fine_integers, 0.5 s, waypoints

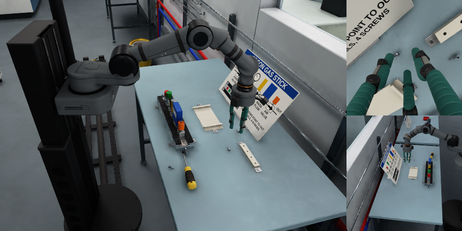R 686 20 47, 0 0 -100, 32 -95 0, 41. Base. Camera 406 -991 846, -1 81 -59, 100 1 0
68554,1994,4723,-30983,-5109,-65,4138,0,0,0

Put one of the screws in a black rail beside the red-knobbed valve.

69369,2446,3764,-31336,-2192,-156,4140,-2,9,4
